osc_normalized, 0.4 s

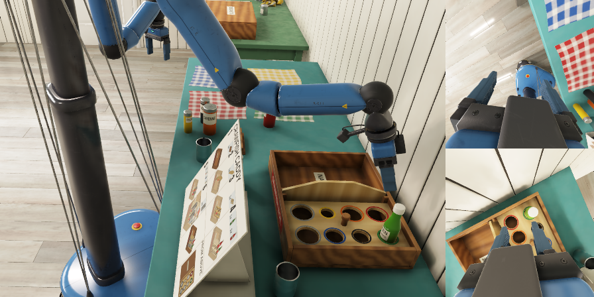R 424 -736 213, 23 -30 -92, -78 -62 1, 50. L 369 400 167, 0 0 -100, 30 -95 0, 94. Base. Camera -358 -1095 799, 49 66 -57, 82 -57 4

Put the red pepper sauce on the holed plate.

[0.216, 0.521, 0.026, 0.001, -0.006, 0.220, -0.06, 0.000, 0.000, 0.000, 0.000, 0.000, 0.000, -1.00, 0.000, 0.000, 0.000]
